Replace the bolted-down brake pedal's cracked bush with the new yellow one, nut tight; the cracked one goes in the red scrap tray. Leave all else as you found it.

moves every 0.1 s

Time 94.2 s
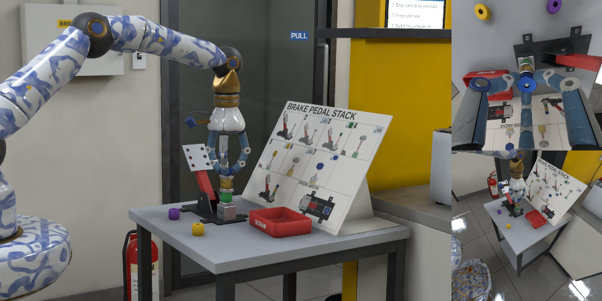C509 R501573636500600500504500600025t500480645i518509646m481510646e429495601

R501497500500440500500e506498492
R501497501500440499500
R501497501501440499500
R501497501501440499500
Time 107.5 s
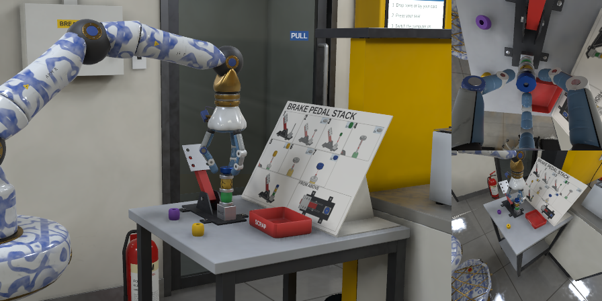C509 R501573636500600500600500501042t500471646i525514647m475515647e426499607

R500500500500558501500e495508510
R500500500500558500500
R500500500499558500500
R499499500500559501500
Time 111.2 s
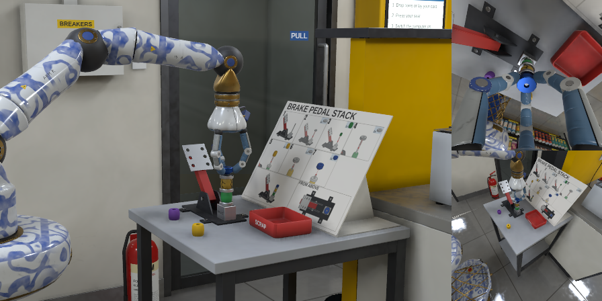C509 R501573636500600500558500419025t500480646i518510646m481509646e424503612

R500499499500442500500
R500499499500441499500
R500499499501441499500
R501499499501440500500e504495492
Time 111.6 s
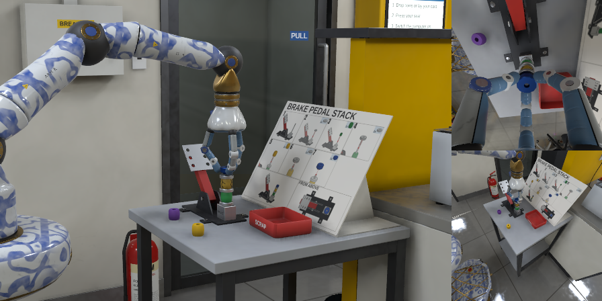C509 R501573636500600500600500493025t500479646i518510646m482510646e426499608

R501499499500441499500t500518491i477488487m525489486
R500499500500442499500
R501499499500441499500
R501499500500442499500
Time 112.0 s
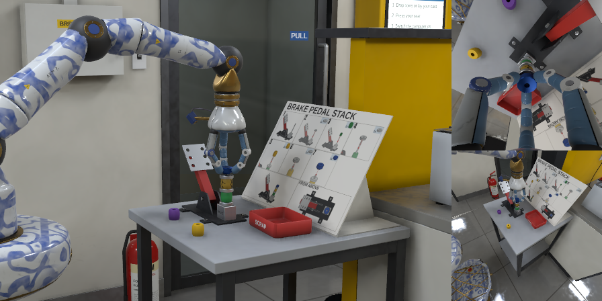C509 R501573636500600500570500572025t500480646i519510646m482510646e427497605

R501499500500441499500
R501499500500441500500e505498492
R501499500500441500500
R501499500500442499500i475488486
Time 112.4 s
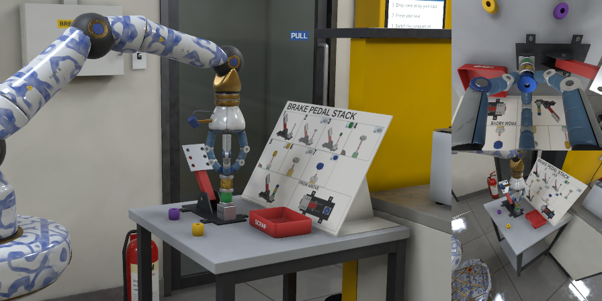C509 R501573636500600499491500600025t500480646i519510646m482510646e430495601

R500499500501442499500
R500499500501441500500
R500499500500441500500
R500499500500441499500e504498493
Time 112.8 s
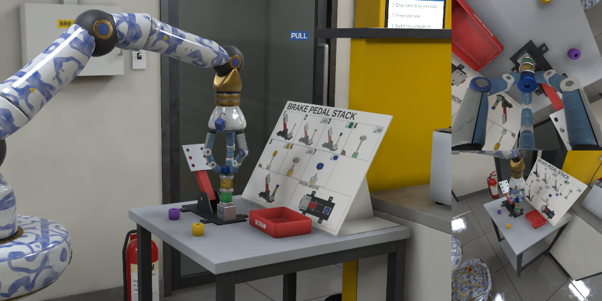C509 R501573636500600500418500557025t500480646i518510646m482511646e432494596

R500499500500441499500
R500499500500441499500
R500499500501447499500
R500499500501457499500
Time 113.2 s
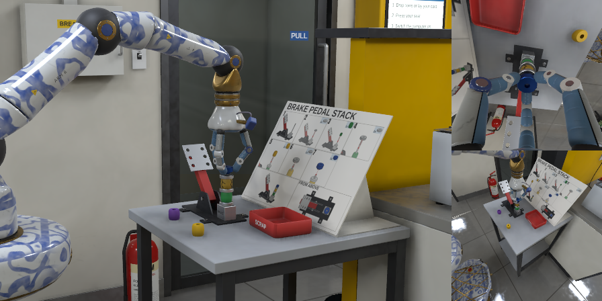C509 R501573636500600500402500480025t500480646i518511646m481510646e435493593

R500499499500472500500
R500499499500488500500
hold
R500499500500500500500
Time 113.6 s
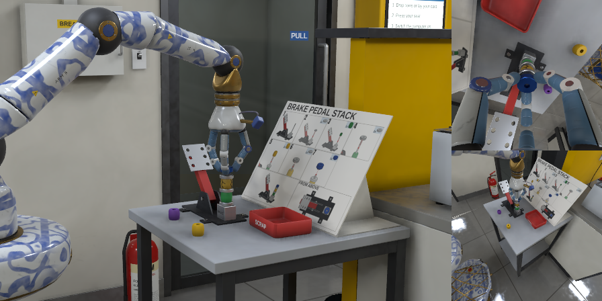C509 R501573636500600500407500463025t500480646i518511646m481510646e435493591

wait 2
Rt500509496i488493494m514494494
Rt500501500i499500500m501500500
Rt500499500i501500500m499500500
Rt500499500i501500500m499500500
Rt500498499i501501499m499501499
Rt500498499i502501499m499501499
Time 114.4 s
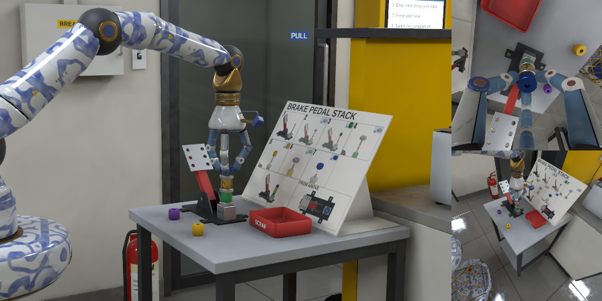C509 R502573636500600500407500463031t500477646i520512646m478512647e436493591

Rt500494500i506503500m496503500
Ri505502500
Rt500496501
Rm499501500
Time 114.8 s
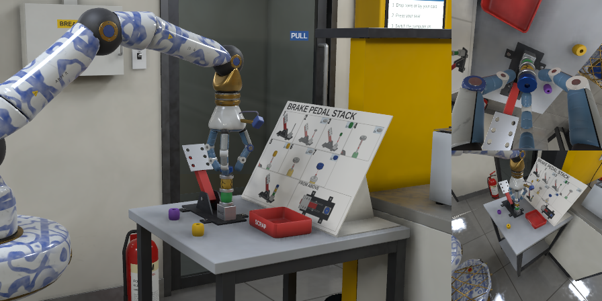C509 R502573636500600500407500463041t500472646i525514646m475514647e436493591

R500500499500513500500
R499500499500536500500e494500508
R499500500500552500500
R499499501500558501500
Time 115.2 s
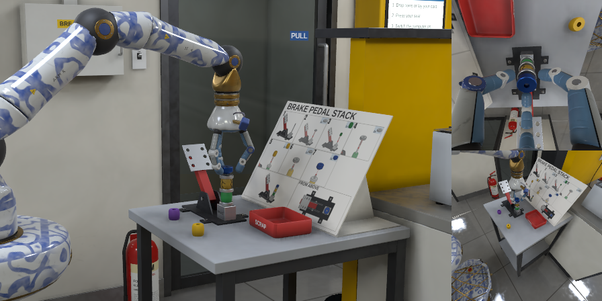C509 R501573636500600500402500518042t500471647i525514646m475514647e433493594

R500500500500559501500
R501500500500558501500
R500500500500558501500e494503511
R500500500500559501500
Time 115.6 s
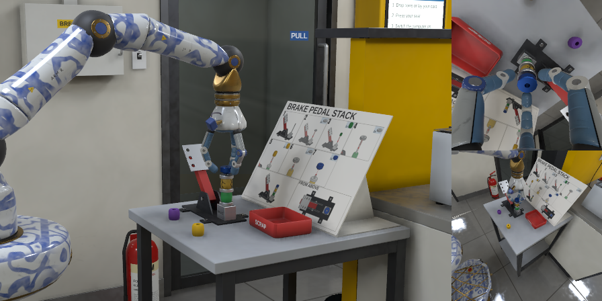C509 R501573636500600500450500587042t500471647i525514646m475514647e431494597

R500500500500559501500
R500499500500559501500
R500499500499559501500
R500500500499559501500e494506512
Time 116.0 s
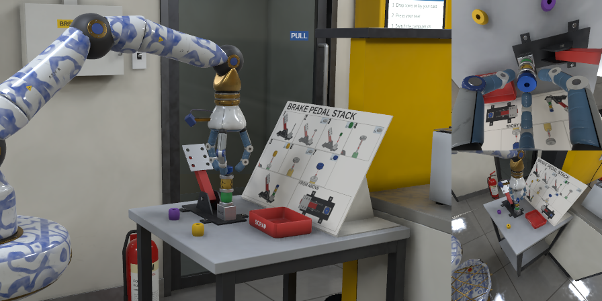C509 R501572636500600500535500594042t500471647i525514646m475514647e429496601

R500500500500558500500
R499500500500558500500
R500500499500558501500
R500500500500559501500
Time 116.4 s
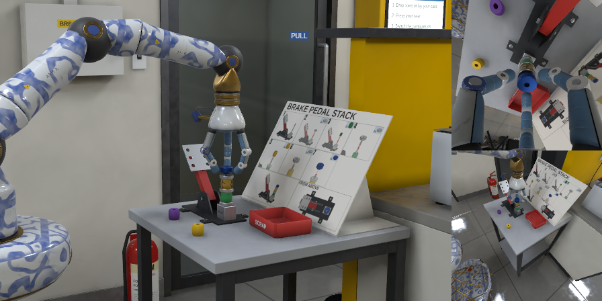C509 R501572636500600500594500534042t500471647i525514646m475514647e427497605

R500500500500559501500e495507511
R500500500500559501500
R500500500500558500500
R500500499500558500500
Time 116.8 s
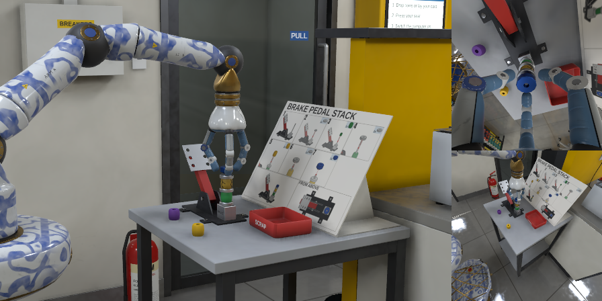C509 R501572636500600500587500450042t500471647i525514646m475514647e425500609

R500500499500559501500
R500500500500558501500e497510510
R500500500499559501500
R500499500499559500500
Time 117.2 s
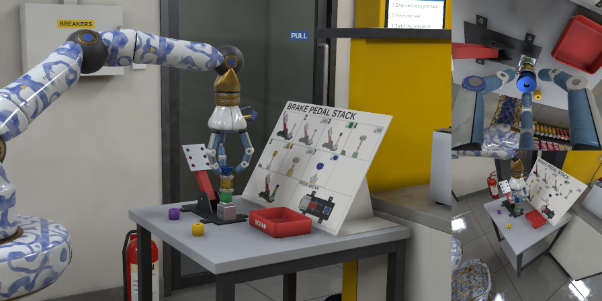C509 R501572636500600500517500402042t500471647i525514646m475514647e424504613

R500499500500558500500
R500500499500558501500
R500500500500558501500e498510508
R500500500499558500500
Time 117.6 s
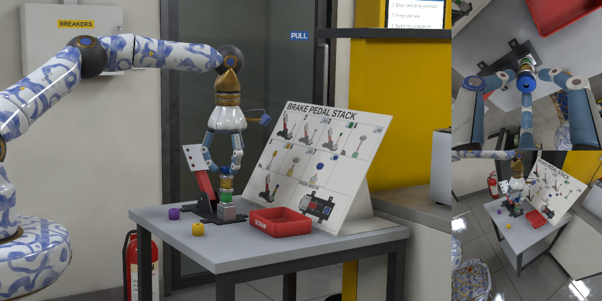C509 R501572636500600500436500423042t500471647i525514646m475514647e423507616

R500500500499553500500
R500500500500543501500
R500500500500528501500
R500500500500512500500
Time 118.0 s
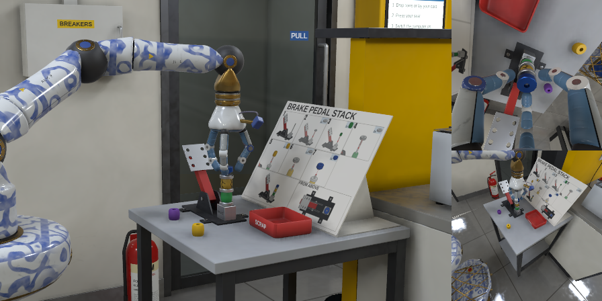C509 R501572636500600500406500467042t500471647i525514646m475514647e422509618

hold
hold
Rt500503500i498499500m503498500
Rt500505500i496498500m505497500
Rt500505500
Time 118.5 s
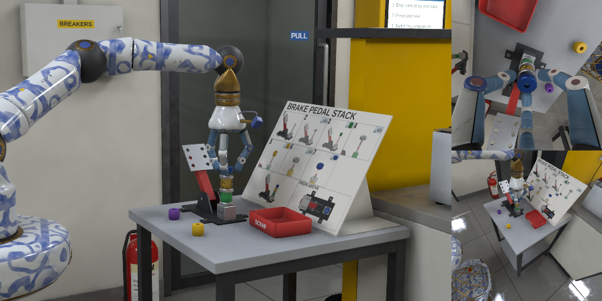C509 R501572636500600500406500467037t500474647i524513646m477513647e422509618

Rt500505500i496498500m505497500
Rt500505500i496498500m505497500
Rt500505500m501500499
R500500499t500499500i496498500m500500499
Rt500507497i492496497m511494495
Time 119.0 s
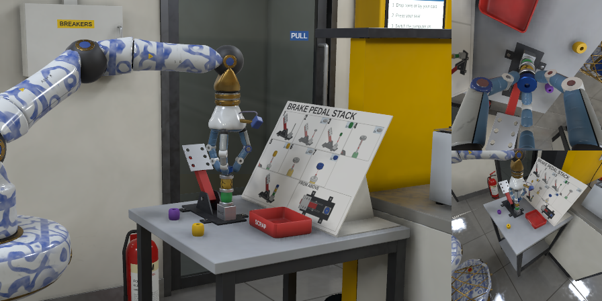C509 R502572636500600500406500467030t500478647i520511647m479512647e422509618

Rt500513494i486492493m519489491
Rt500515493i485491491m520489490
R500499499500496500500
R500499499500476500500i485492492
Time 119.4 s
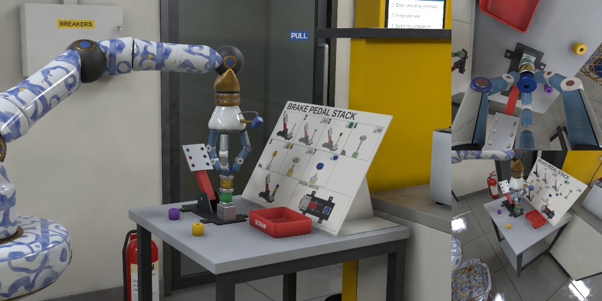C509 R501572636500600500408500461026t500480646i518510646m481510646e422509618

R500499500500454500500e501497497
R500499500500442499500t500515493i483490491m521489489
R499499499500440499500t500517492i481489489m524487487
R499499499501440500500t500519490i479488487m526486485
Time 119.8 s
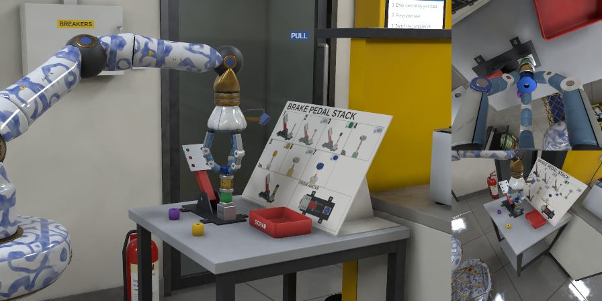C509 R501572636500600500467500406026t500479646i518510646m481510646e423506616

R500499499501441500500
R500499499500440499500m525487486e502493494
R500499499500441499500
R500499499500440499500
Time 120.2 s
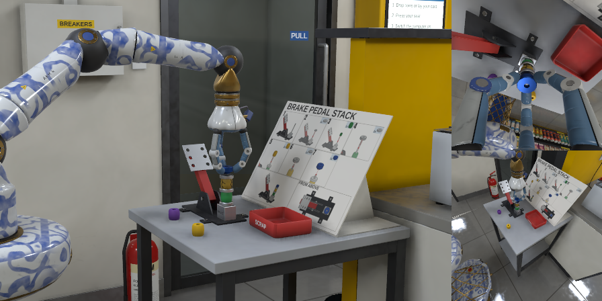C509 R501572636500600500551500414025t500480646i518510645m481510646e424503613

R500499499501440499500
R500499499501440500500e503493492
R500499499500440500500
R501499499500441499500
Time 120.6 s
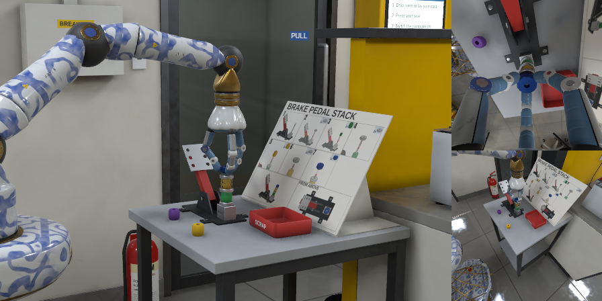C509 R501572636500600499599500486025t500480646i519510645m482510646e425500609

R501499499501441499500
R501499499501440499500
R501499499500440500500e504496492
R501499500500440500500
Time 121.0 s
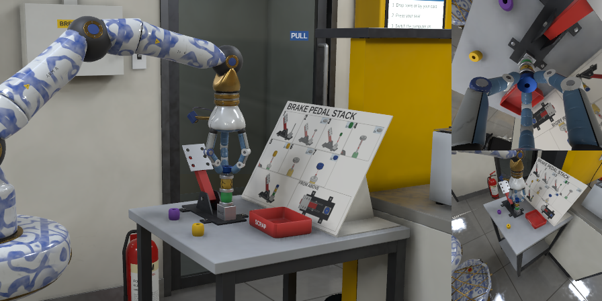C509 R501572636500600499574501567025t500480646i519510646m482510646e427497605

R501499500500441499500
R500499500501441499500
R500499500500441500500
R501499500500441500500
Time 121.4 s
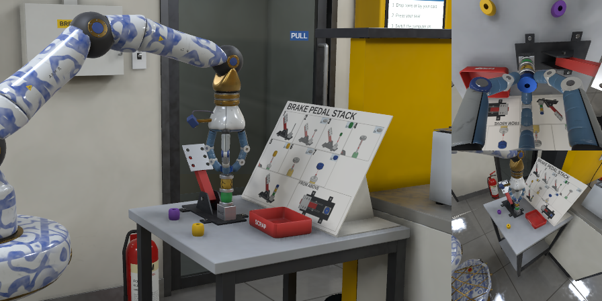C509 R501573636500600499496501600025t500480646i519510646m482510646e429495601

R501499500501441500500e504498492
R500498500501440499500
R500498500500440499500
R500497500500441499500
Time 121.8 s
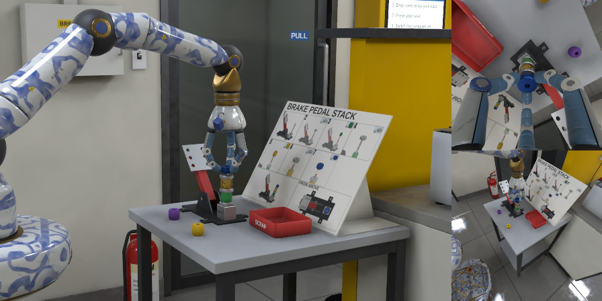C509 R501572636500600500427500568025t500480646i519510646m482511647e432494597

R500497500500441499500
R500496500500440499500
R500496499500442499500
R500495499500451499500e503499494
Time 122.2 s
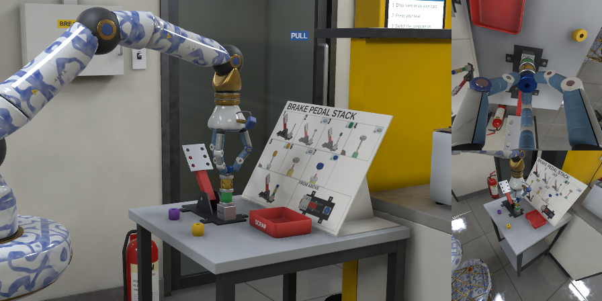C509 R501572636500600500402500479026t500480646i518510646m481510647e434493592

R500495499500464500500e502500495
R499495500500480500500e502499496
R499497499
Rt500516493i480490489m522487487
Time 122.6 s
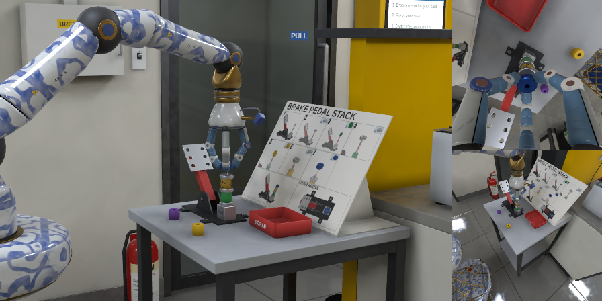C509 R501571636500600500411500455026t500480646i518510645m481511647e435493591

R500501500500500500500t500512495i484492492m518489490
hold
R500498500t500513494
R500490499500501500500
